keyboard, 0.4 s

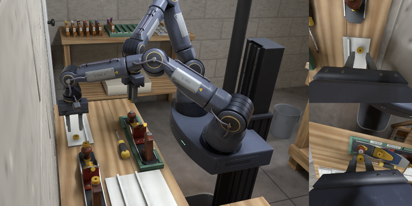R -61 613 1186, 0 100 0, 57 0 -82, 24. L -280 690 1055, 0 100 0, -95 1 -31, 33. Base. Camera 1612, 3 47 88, 100 -6 0

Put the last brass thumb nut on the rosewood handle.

R> x23 L> d2 f19 s2
